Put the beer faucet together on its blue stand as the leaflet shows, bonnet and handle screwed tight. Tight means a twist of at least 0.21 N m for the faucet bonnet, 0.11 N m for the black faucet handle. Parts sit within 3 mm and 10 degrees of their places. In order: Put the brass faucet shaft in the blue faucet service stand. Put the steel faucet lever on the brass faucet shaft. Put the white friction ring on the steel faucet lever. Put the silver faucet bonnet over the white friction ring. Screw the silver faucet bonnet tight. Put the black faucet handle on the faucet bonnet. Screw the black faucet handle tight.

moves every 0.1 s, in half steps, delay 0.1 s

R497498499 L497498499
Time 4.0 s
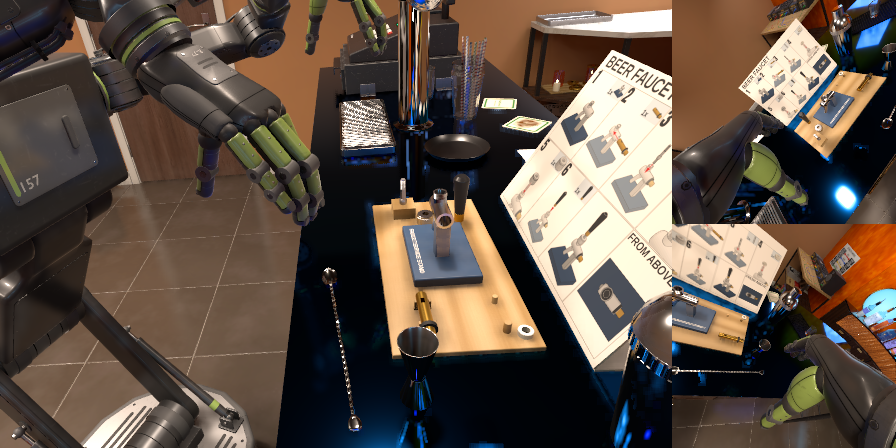C532 R478550348500600500593500463096t515488623i521606624m504606625r487607622l472604602e392525318 L501540450499600500408499538096t515512623i521394624m504394625r487393622l472396602e457540515

hold
Ri501500500r500489501l500498501
Ri502500500m501500500r500458494l502476507
Ri502500500m502500500r502437467l506446496
Rm502500500r503449447l507439468
Rr502477457l505461455
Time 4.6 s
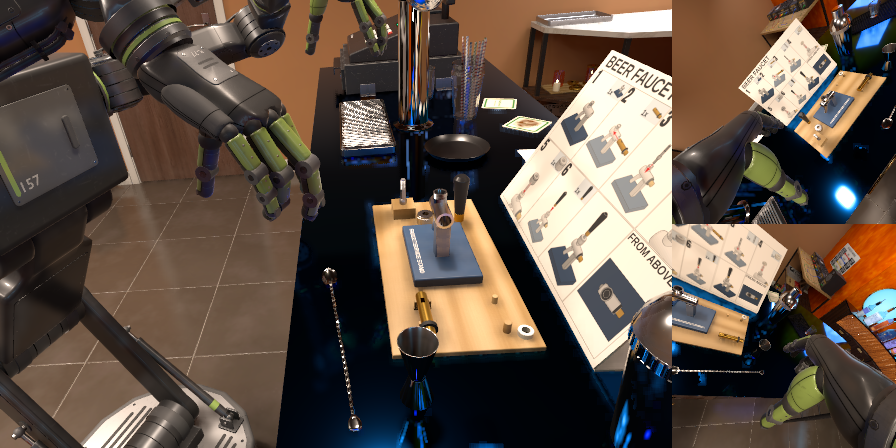C532 R478551348500600500593500463096t515488623i523605624m505606625r488562613l474577609e392525318 L501540450499600500408499538096t515512623i521394624m504394625r487393622l472396602e457540515

Rl501489465
Rr500500496l500500486
Rt500501500i501499500m500499500r500501495l500501493
Rt500512501i500485501m500488500l501501496 L477498504
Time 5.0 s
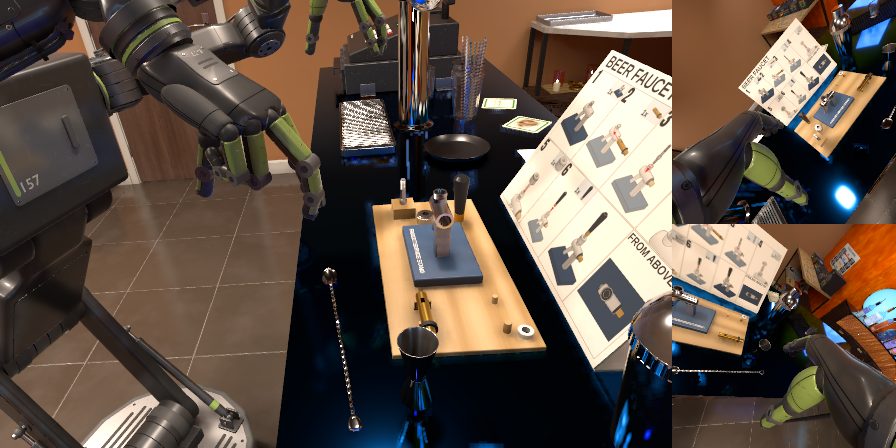C532 R478551348500600500593500463096t515488623i523606624m506606625r490539571l478538563e392525318 L501540450499600500408499538096t515512623i521394624m504394625r487393622l472396602e457540515

Ri500485501 L450498511
Rt500514501i500487500m500488500 L425496518e474488540
Rt500512500i500496500m500488500 L406496525e466486551
Rt500506500i500495500m500494500 L398496526e463486550
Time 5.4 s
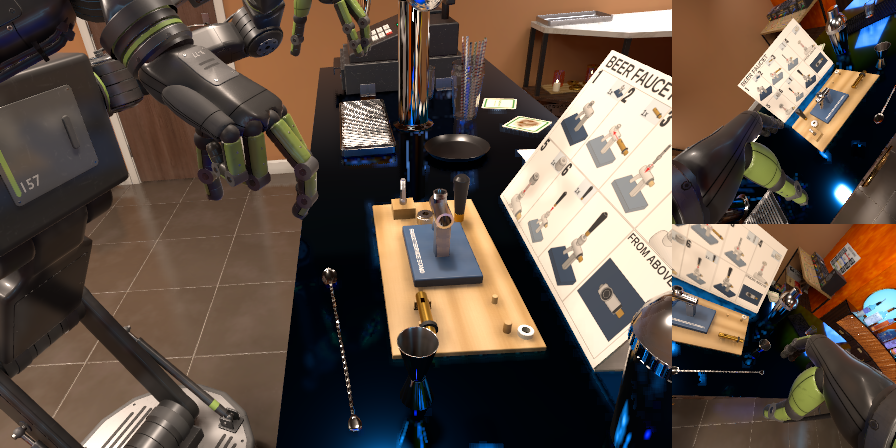C532 R478551347499600500593500463077t515500624i523590625m506594625r490540566l479539559e392525318 L492541452499600500408499538096t515512623i521394624m504394625r487393622l472396602e454539520

Rt500505500i500495500m500495500 L397498525e466488542
Rt500505500i500498500 L402498522e466486537
Rt501515499i500494500m500493499r500500498l500500498 L412498520e468486532
Rt500505500i500496500m500497500r500500499l500499500 L422498517e475492527
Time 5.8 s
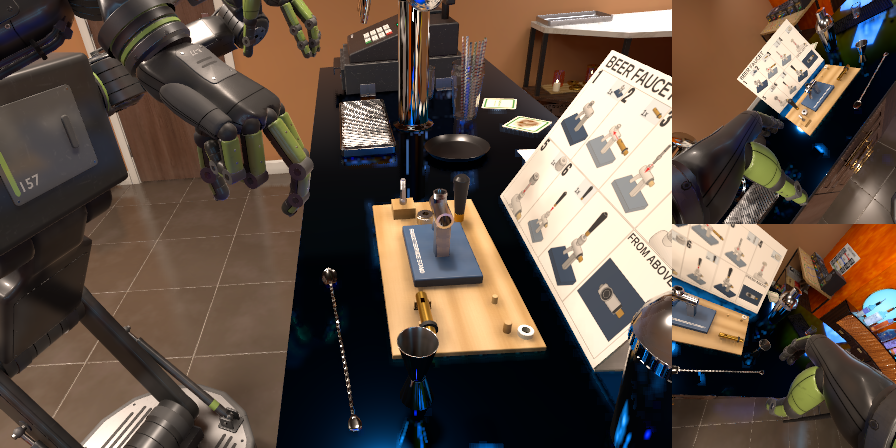C532 R478550348500600500593500463062t515509624i523585625m506586625r490540566l479539559e392525318 L471540458500600500407500538096t515512623i521394624m504394625r487393622l472396602e446536530

Rt500496500i501500500m500499500r500500501l500500501 L434498514e483494516
Ri500503500m500502500r500500501 L456498509
Rt500495500 L479498503
hold
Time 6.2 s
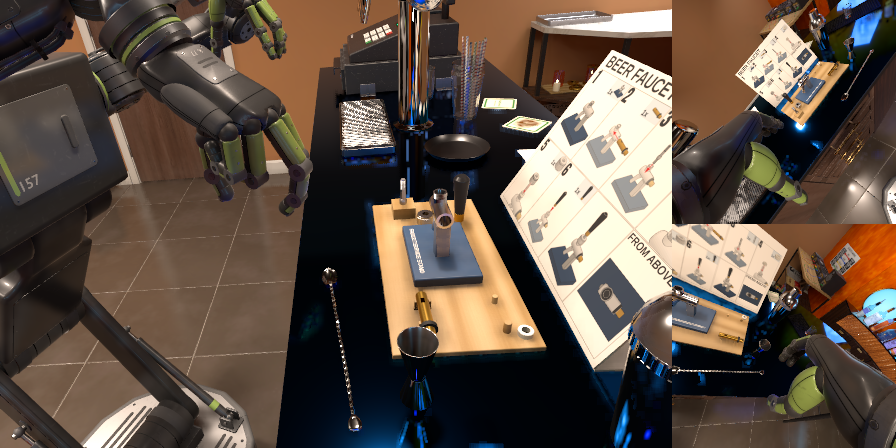C532 R478550348500600500593500463058t515511624i524583625m506584625r490540566l479539560e392525318 L457541462500600500407500538096t515512623i521394624m504394625r487393622l472396602e442535534

hold
hold
hold
L496496500
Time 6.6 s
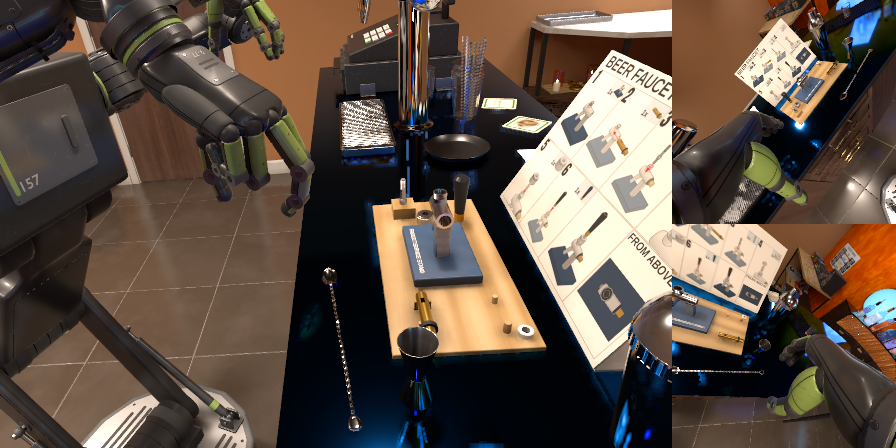C532 R478551348500600500593500463060t515510624i523584625m506584625r490540566l479539560e392525318 L457541462499600500408499538096t515512623i521394624m504394625r487393622l472396602e442535534

R493496499 L493494499
R493494499
L495496498
R496498500
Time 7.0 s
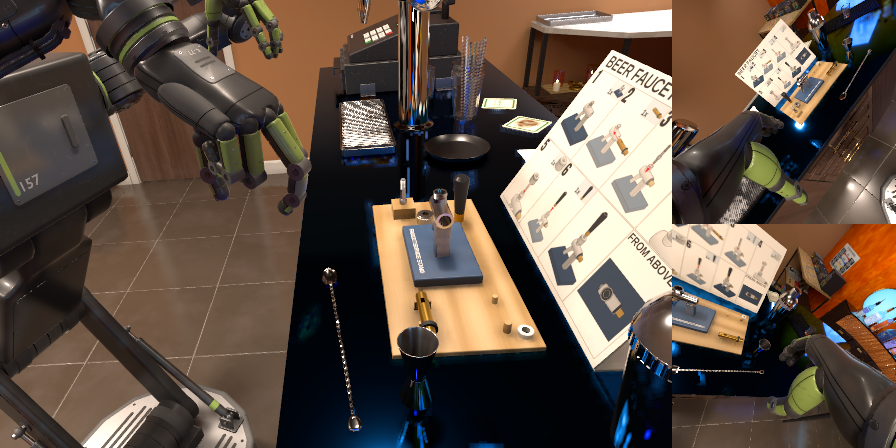C532 R478550348500600500593500463060t515510624i523584625m506584625r490540566l479539560e392525318 L457540462499600500408499538096t515512623i521394624m504394625r487393622l472396602e442534534

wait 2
R498500501502500499500 L497498499
R498502505506500499500
R497506512514500498500
R498512521523502496500e494508492
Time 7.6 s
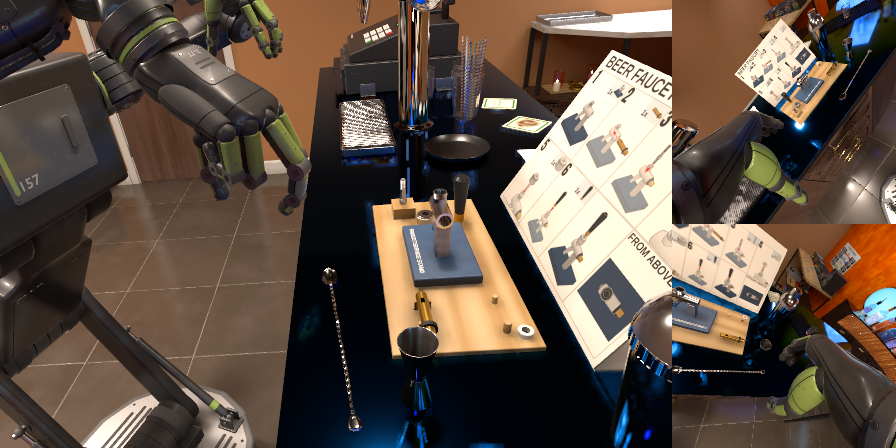C532 R478551348500600502593501463060t515510624i523584625m506584625r490540566l479539560e392526318 L457540462499600500408499538096t515512623i521394624m504394625r487393622l472396602e442534534

R497514528529502496500e489508490
R494514536538504496500e487514486
R492516545549506496500e485522481
R490512551557508496500e481524478
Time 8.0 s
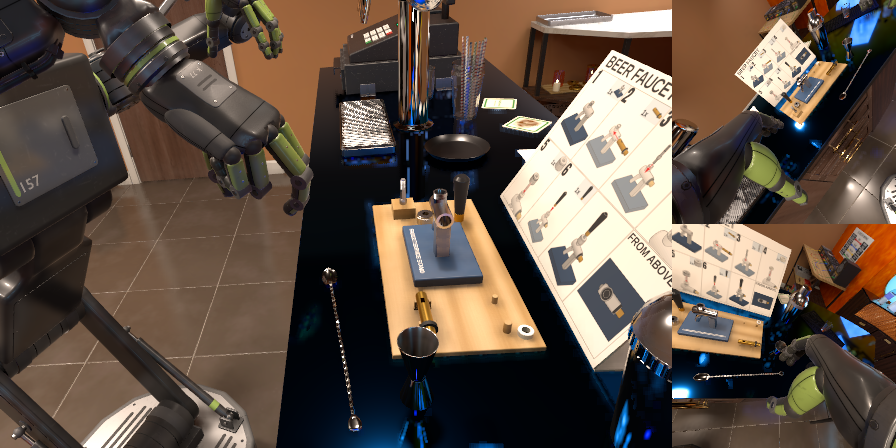C532 R477554355502597523592507462060t515510624i523584625m506584625r490540566l479539560e390528315 L457540462499600500408499538096t515512623i521394624m504394625r487393622l472396602e442534534

R489506553565512499500e477526478
R485498555576516503500e474528477
R481488555585520508500e471530476
R479474547591524512500e466534474
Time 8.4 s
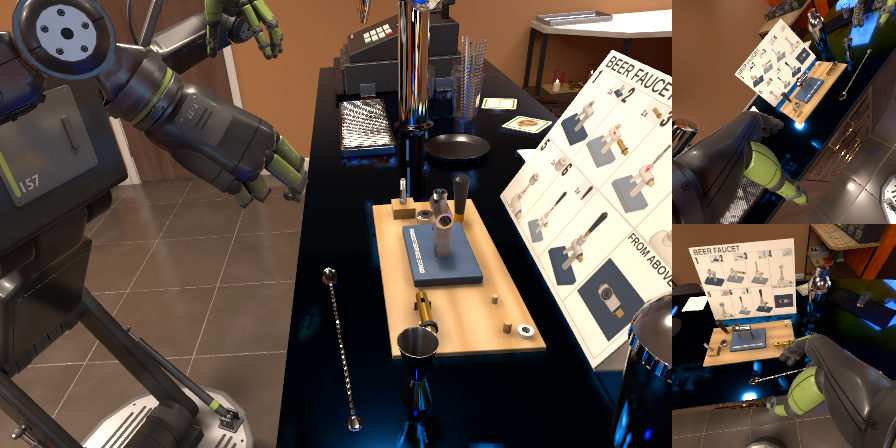C532 R476555369507575566589526462060t515510624i523584625m506584625r490540566l479539560e385534310 L457540461499600500408499538096t515512623i521394624m504394625r487393622l472396602e442534534

R481464535598528517500e462536473
R485448520607532522500e461534476
R491430504613534526500e461536478
R500408491619534530500e471532485
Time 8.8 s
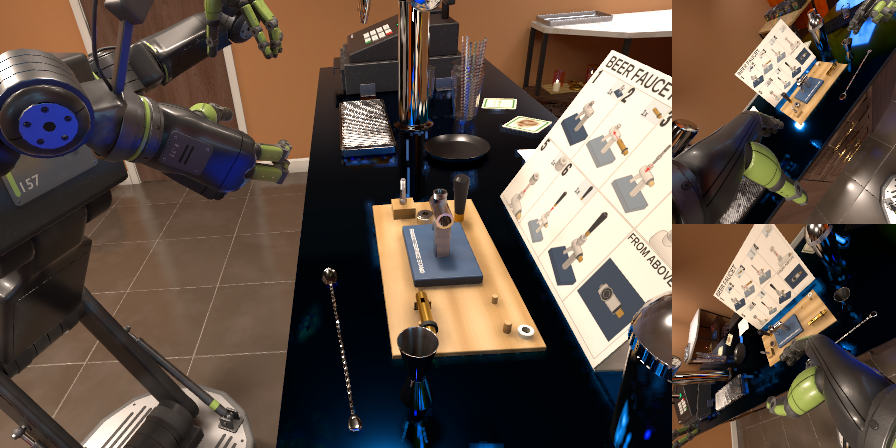C532 R473545378519515597576561476060t515510624i523584625m506584625r490540566l479539560e377540305 L457540461499600500408499538096t515512623i521394624m504394625r487393622l472396602e442534534

R511386475627532533500e482528490
R517380455635528536500e491524495
R518390433638522539500e494522496
R517414411642518543500e494526496
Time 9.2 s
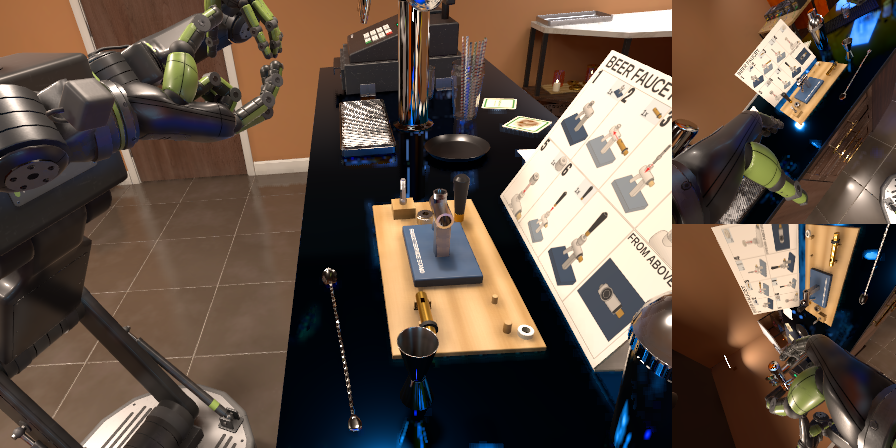C532 R476519372547441566556577529060t515510624i523584625m506584625r490540566l479539560e372546302 L456540461499600500408499538096t515512623i521394624m504394625r487393622l472396602e442534534

R514442395645516544500e492528497
R511476388643514545500
R506508392645510544500
R501536401642510543500
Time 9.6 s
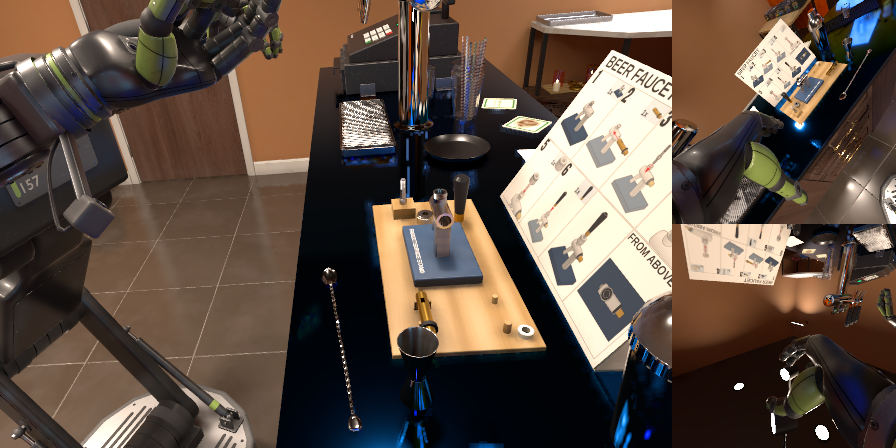C532 R481507347575436483544529585060t515510624i523584625m506584625r490540566l479539560e370550301 L457540461499600500408499538096t515512623i521394624m504394625r487393622l472396602e442534534

R497562416637512541500e489522496
R487578433633514541500
R479590453627516539500
R467596466618522539500
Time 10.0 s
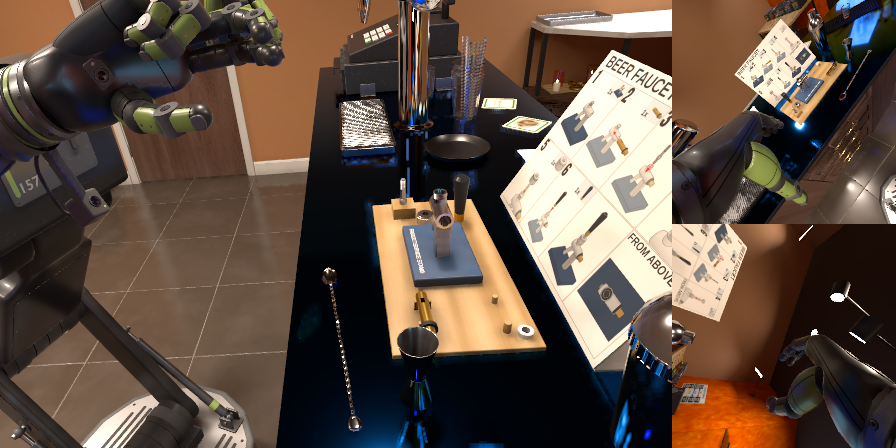C532 R482522327582507443554456572060t515510624i523584625m506584625r490540566l479539560e367555301 L457540461499600500408499538096t515512623i521394624m504394625r487393622l472396602e442534534

R456596471601528540500
R447592471583532539500
R442588469567534538500
R437578472555534539500
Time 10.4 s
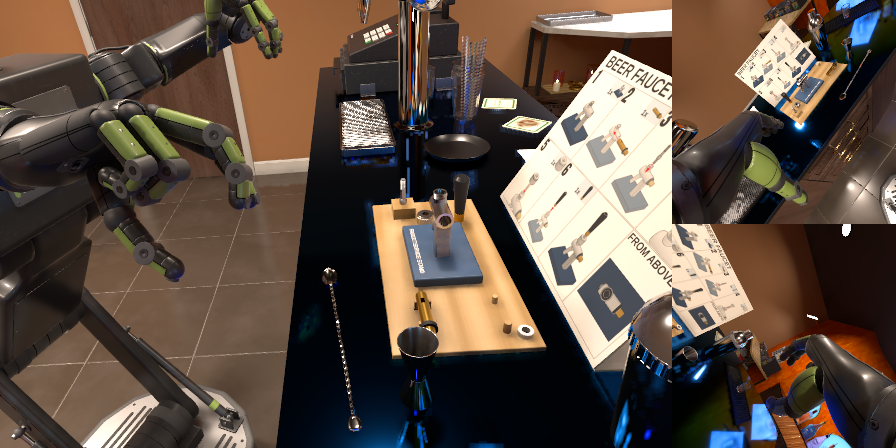C532 R472546320560570460579440514060t515510624i523584625m506584625r490540566l479539560e364558300 L457540461499600500408499538096t515512623i521394624m504394625r487393622l472396602e442534534

R433570478546534539500
R433560487540532535500
R434552490535530533500
R438542495528526529500
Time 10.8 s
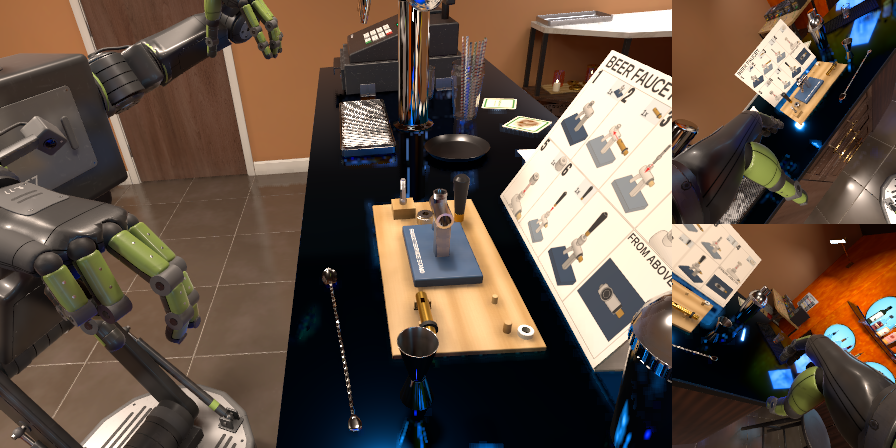C532 R457563316529593480591466475060t515510624i523584625m506584625r490540566l479539560e359558299 L456540461499600500408499538096t515512623i521394624m504394625r487393622l472396602e442534534

R446534498522522525500
R452526500519518522500
R459518501515514519500
R470512501511510515500
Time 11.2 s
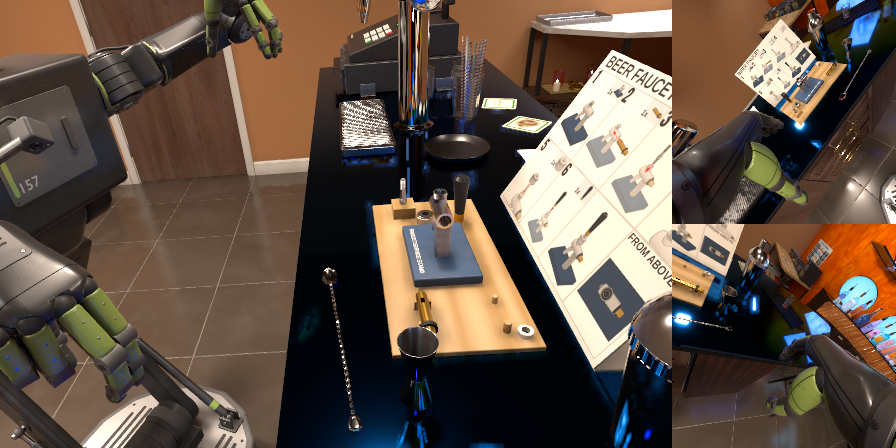C532 R444572316508600494589490455060t515510624i523584625m506584625r490540566l479539560e356558299 L456540461499600500408499538096t515512623i521394624m504394625r487393622l472396602e442534534

R478508501507508510500
R487504501
hold
hold
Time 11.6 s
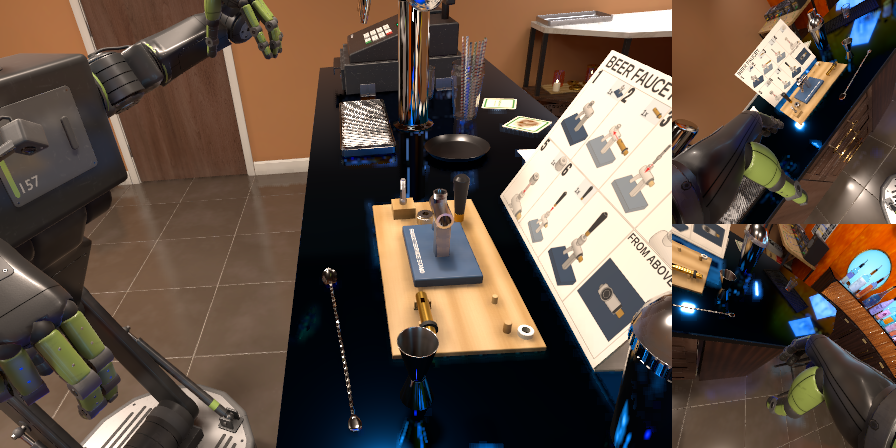C532 R439574316500600500586500449060t515510624i523584625m506584625r490540566l479539560e355558298 L456540461499600500408499538096t515512623i521394624m504394625r487393622l472396602e442534534

R499498503500500500500
hold
B501500502
B505500510
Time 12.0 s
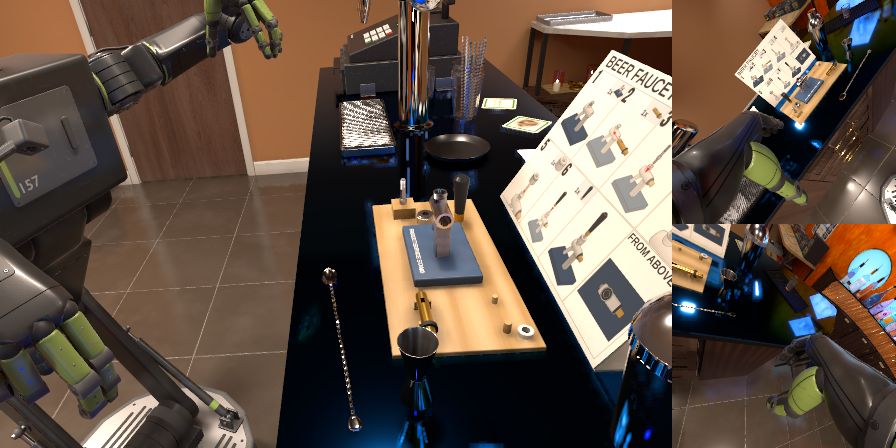C532 R439574316500600500586500449060t515510624i523584625m506584625r490540566l479539560e355558298 L456540461499600500408499538096t515512623i521394624m504394625r487393622l472396602e442534534

B511499523
B518499537
R505500498 B525499550
B530499561
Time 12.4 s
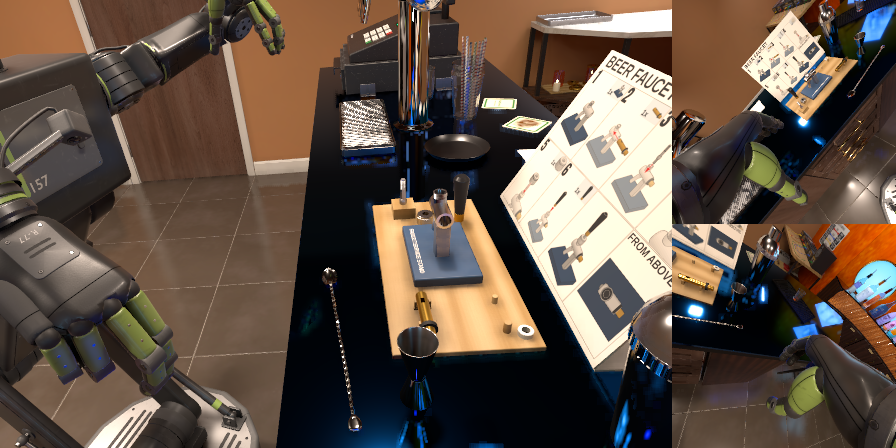C532 R453574321500600500590500457060t515510624i523584625m506584625r490540566l479539560e367558297 L458540467499600500405500530096t515512623i521394624m504394625r487393622l472396602e439534537

B533499568
B536499573
B536499574
B534499570
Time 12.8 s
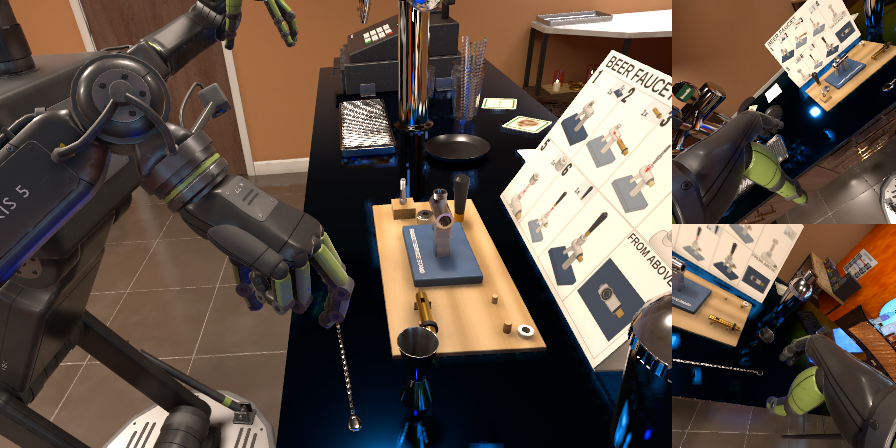C532 R489574337500600500597500476060t515510624i523584625m506584625r490540566l479539560e407558296 L463540482499600500400499510096t515512623i521394624m504394625r487393622l472396602e430534546

B532500565
B528499557
B522499545
B516499533
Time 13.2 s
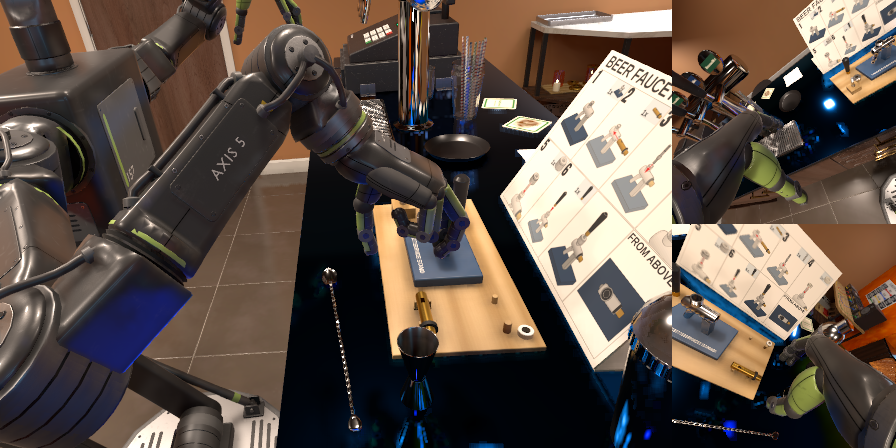C532 R517574359500600500600500495060t515510624i523584625m506584625r490540566l479539560e446558303 L465540496499600499400499491096t515512623i521394624m504394625r487393622l472396602e419534553

B509500518
hold
hold
hold
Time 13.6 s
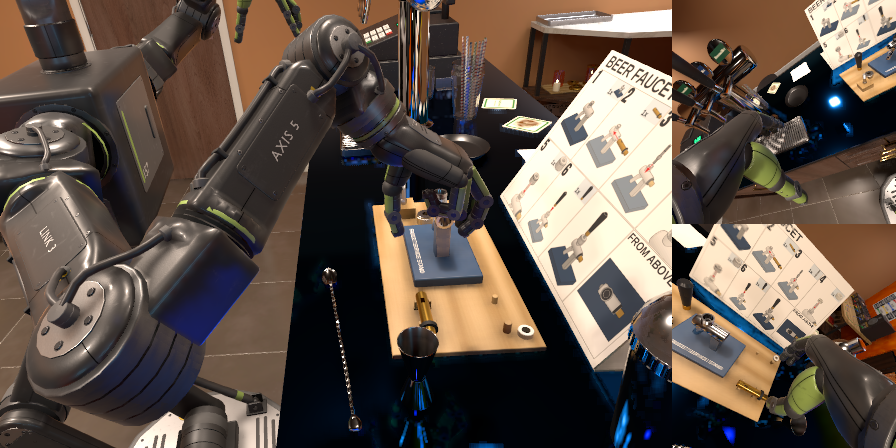C532 R522574365500600500600500500060t515510624i523584625m506584625r490540566l479539560e458558307 L464540500499600499401499486096t515512623i521394624m504394625r487393622l472396602e415534555

R500500500
hold
hold
hold
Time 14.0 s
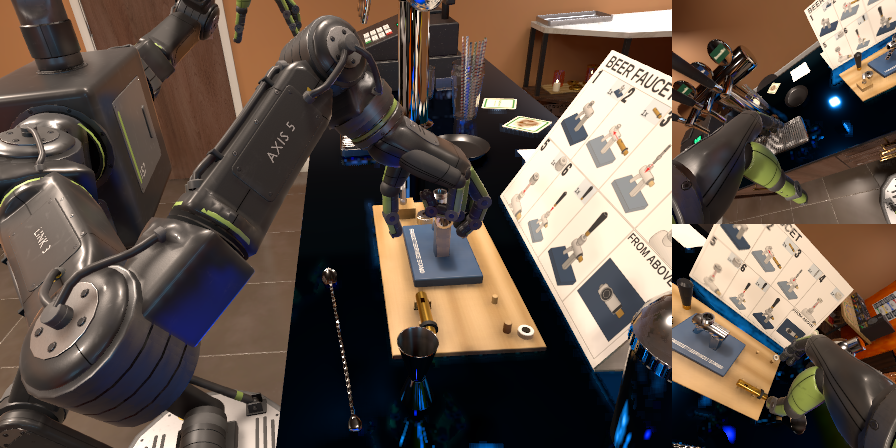C532 R522574365500600500600500499060t515510624i523584625m506584625r490540566l479539560e458558307 L464540499499600499401499486096t515512623i521394624m504394625r487393622l472396602e415534555

hold
hold
hold
R497524499t500511500i500489500m500490500
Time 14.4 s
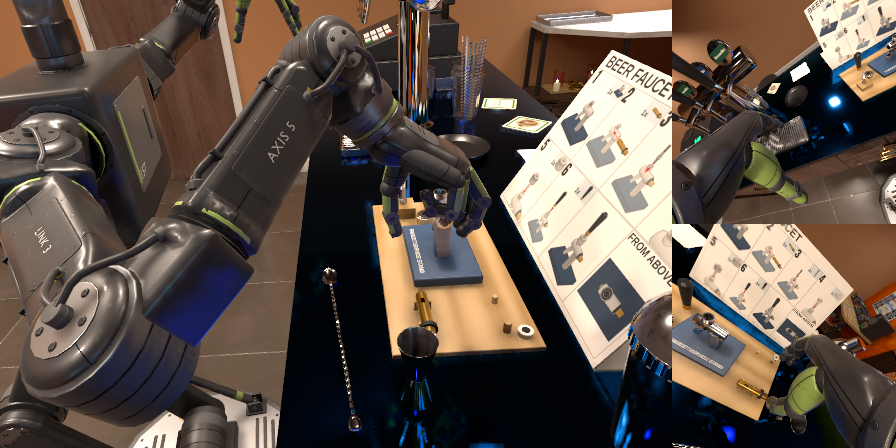C532 R522574365500600500600500500060t515510624i523584625m506584625r490540566l479539560e458558307 L464540499499600499401499487096t515512623i521394624m504394625r487393622l472396602e415534555

R497552499t500512500i500488500m500488500
R497570499t500502500i500496500m500496500
R497578497t501511498i500496499m500496499r500500499l500500499
R497576497t500503500i500497500m500497500r500500499l501500500
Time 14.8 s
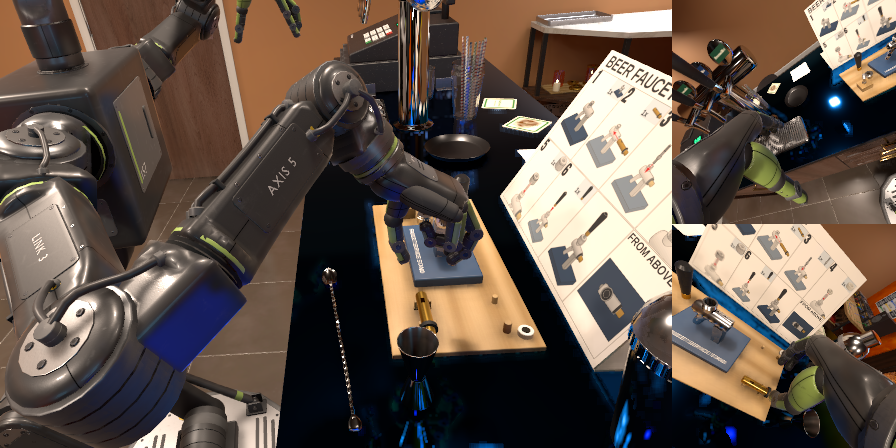C532 R522586365500600500600500499043t515518624i523576625m506576625r490540566l479539560e455561306 L464540499499600499401499487096t515512623i521394624m504394625r487393622l472396602e415534555

R497564499r501500500
R497550499t500509498i500495499m500495499r500500499l500500499
R497538499t502524493i499487497m500488496r500500497l500500497
R497520499t500498500i500501500m500501500r499500500l500500501
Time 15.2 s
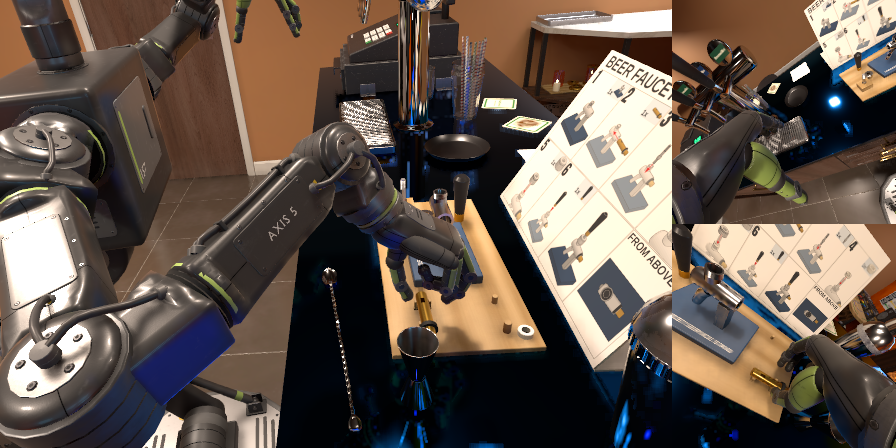C532 R522599365500600500600500499027t516527623i523570625m506570624r490540565l479539559e451565304 L464540499499600499401499486096t515512623i521394624m504394625r487393622l472396602e415534555

R497506499m500504502l500500501
R498498501r500500502
hold
hold
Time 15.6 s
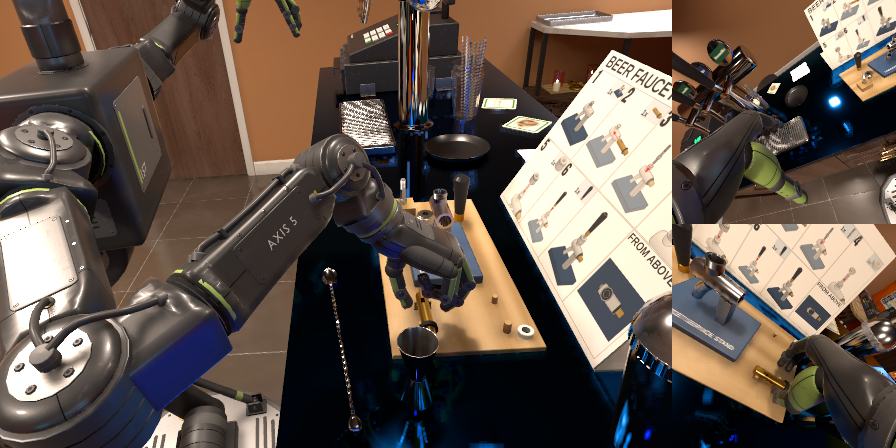C532 R522601365500600500600500499033t515523624i523572625m506571625r490540566l478539559e451565304 L464540499499600499401499487096t515512623i521394624m504394625r487393622l472396602e415534555

hold
R498498501
R499498503
hold
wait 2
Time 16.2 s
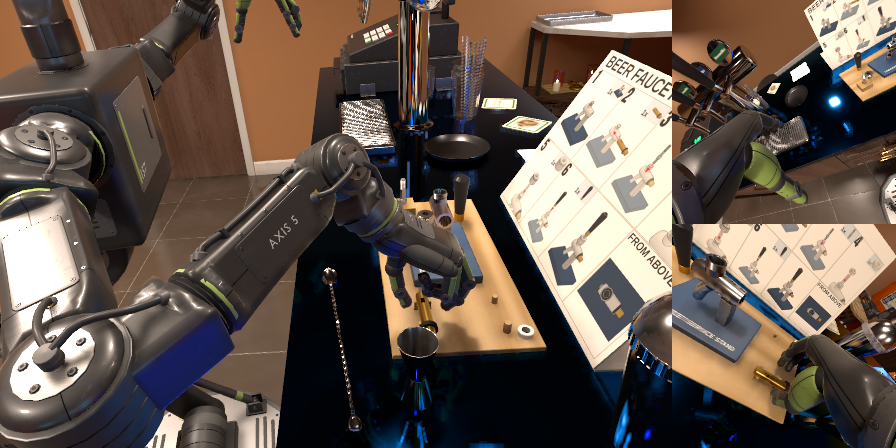C532 R522601365500600500600500499035t515522624i523572625m506571625r490540566l478539559e451566304 L464540499499600499401499487096t515512623i521394624m504394625r487393622l472396602e415534555

R499498503t500504500i500496500m500495500
R500502504
R498508505i500496500m500495500
R497514503t500503500i500496500m500495500
R498516501t500503500i500496500m500495500
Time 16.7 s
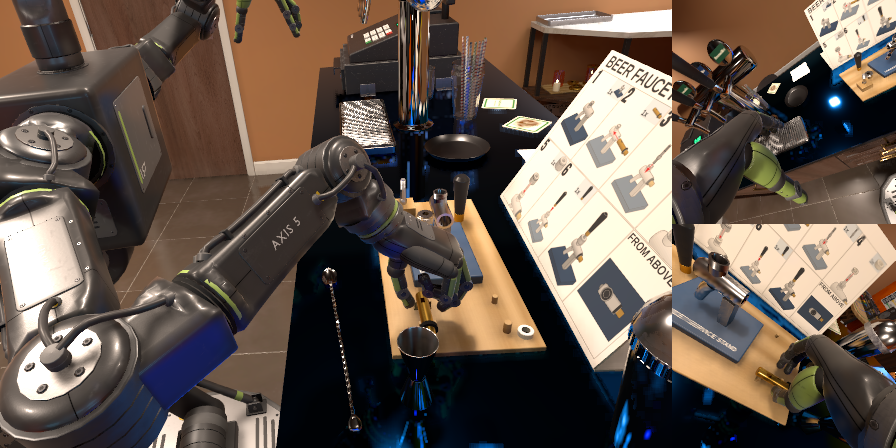C532 R522603366500600500600500499026t515526624i523568625m506566625r490540566l478539559e451566304 L464540499499600499401499487096t515512623i521394624m504394625r487393622l472396602e415534555

R498518501i500496500m500495500
R498514501t500503500i500496500m500495500
R497508499t500503500i500496500m500495500
R497504499t499503500i500496500m500495500
